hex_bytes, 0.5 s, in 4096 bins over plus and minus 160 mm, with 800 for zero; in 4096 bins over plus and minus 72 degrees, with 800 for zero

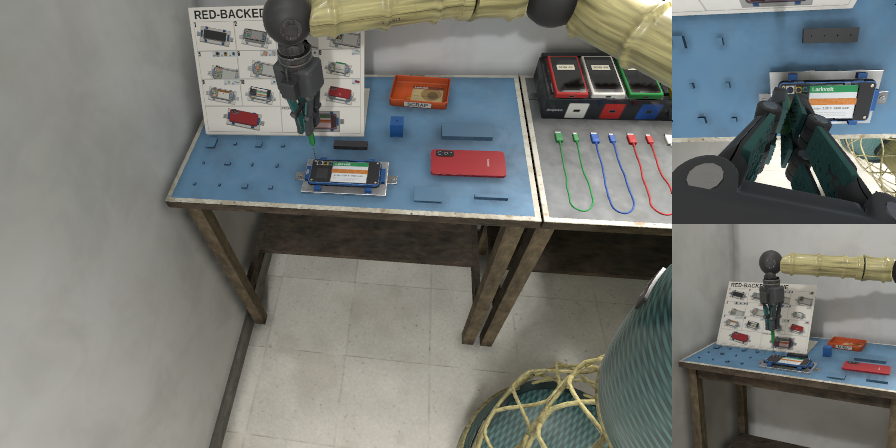R -118 620 729, 1 100 0, 90 -1 -44, 6. Base. Camera 1585, -8 81 59, 100 9 0

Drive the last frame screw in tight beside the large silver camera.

7FA8027A37FE7FF259FFF800800800
